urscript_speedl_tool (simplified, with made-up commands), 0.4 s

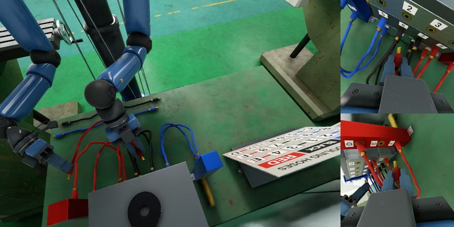R -373 532 98, 70 59 -41, -63 78 4, 15. L -127 503 146, 30 85 -43, -82 0 -57, 15. Base. Camera 667, -3 87 50, 100 4 0

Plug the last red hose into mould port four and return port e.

right: speedl(in_tool([0.060, -0.042, 0.138, 0.45, -0.30, -0.23]), a=5)
right: rq_move(254)
left: speedl(in_tool([0.048, 0.187, -0.015, -0.30, -0.04, 0.51]), a=5)
left: rq_move(254)
set_base([0.000, 0.000, 0.000])
